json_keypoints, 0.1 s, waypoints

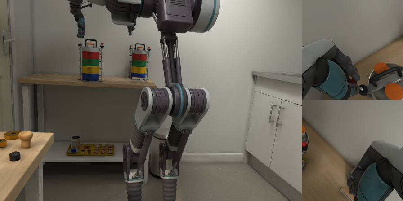R 617 32 1128, -1 -1 -100, 99 13 -1, 0, tips 29 53 100, 26 59 153, 8 54 93. L 711 363 1092, -1 0 -100, -99 16 1, 3, tips 21 -45 153, 34 -69 154, 9 -69 154. Base. Camera -1094 407 1023, 93 -30 -20, -29 -95 7
{"right": {"points": [618.4, 32.8, 1248.3, 607.3, 30.5, 1128.5, 627.1, 33.0, 1128.2], "thumb": [29.3, 53.5, 100.2], "index": [26.0, 59.4, 153.5], "middle": [8.3, 54.4, 93.1]}, "left": {"points": [711.8, 363.0, 1211.9, 699.4, 364.5, 1092.0, 722.5, 360.8, 1091.8], "thumb": [21.4, -45.4, 153.0], "index": [33.5, -69.0, 154.5], "middle": [8.8, -69.4, 154.1]}, "base": [0.0, 0.0, 0.000]}

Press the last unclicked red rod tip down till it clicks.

{"right": {"points": [618.2, 32.7, 1248.5, 607.2, 30.3, 1128.6, 627.0, 32.9, 1128.4], "thumb": [29.4, 54.4, 100.0], "index": [25.8, 60.8, 153.5], "middle": [8.2, 54.3, 93.1]}, "left": {"points": [711.1, 361.6, 1186.4, 699.9, 364.1, 1066.5, 719.6, 361.0, 1066.3], "thumb": [22.3, -54.8, 150.2], "index": [32.5, -64.7, 153.0], "middle": [8.7, -66.0, 152.7]}, "base": [-0.1, 0.0, 0.000]}
